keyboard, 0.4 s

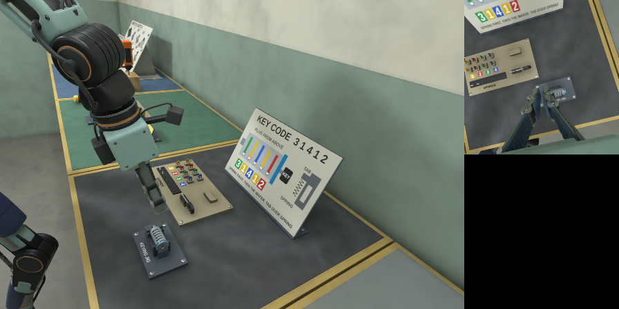R -111 349 416, 24 96 13, 51 -1 -86, 8. Camera 437, 4 49 87, 100 -9 0

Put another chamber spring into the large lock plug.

> a15 f3 w86 j1
